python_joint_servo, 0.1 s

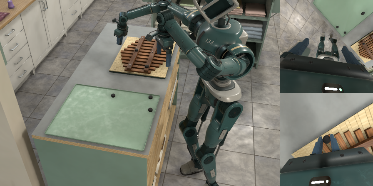R joints 91 80 -110 64 91 -62 37, 420 -670 102, 13 -17 -98, -78 -63 0, 25. L joints 116 31 -76 94 -64 114 -108, 398 123 446, 0 0 -100, 0 -100 0, 110. Torso joints 484. Base. Camera 902 1343 1297, -23 -74 -63, -95 31 -1
right.servo_j([1.582, 1.391, -1.927, 1.113, 1.592, -1.089, 0.645])
right.gripper.move(0.025)
left.servo_j([2.017, 0.544, -1.318, 1.644, -1.115, 1.997, -1.891])
left.gripper.move(0.110)
torso.move(0.484)
base.move(0.000, 0.000, 0.000)

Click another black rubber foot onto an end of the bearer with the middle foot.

right.servo_j([1.575, 1.565, -1.907, 1.251, 1.539, -1.020, 0.545])
right.gripper.move(0.000)
